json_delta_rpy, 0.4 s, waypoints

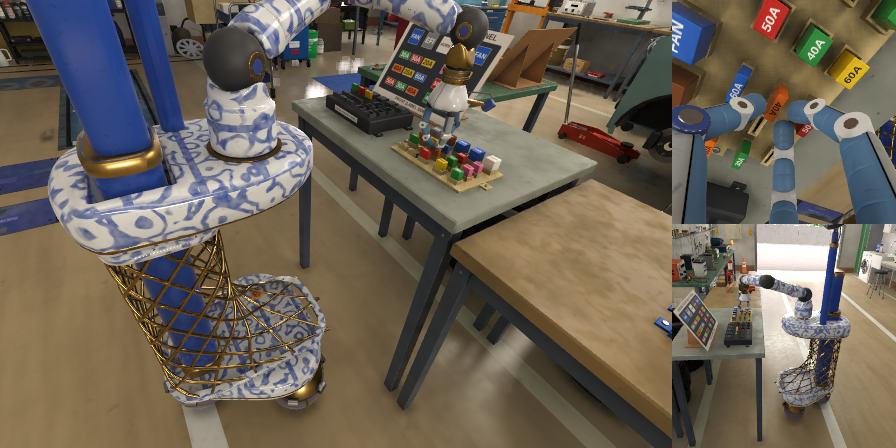R 509 -142 907, -1 0 -100, -100 -3 1, 16, tips 0 -25 147, 10 6 147, -10 5 147. Base. Camera -129 -655 1254, 44 64 -63, 85 -52 7

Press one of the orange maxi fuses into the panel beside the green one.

{"arm": {"position": {"x": 0.3, "y": 0.6, "z": -12.5}, "thumb": {"thumb_x": 0.0, "thumb_y": 0.4, "thumb_z": 0.5}, "index": {"index_x": 0.1, "index_y": 0.1, "index_z": 0.0}, "middle": {"middle_x": -0.1, "middle_y": 0.0, "middle_z": 0.0}}, "base": {"forward": 0.1, "left": 0.0, "turn_left": 0.0}}
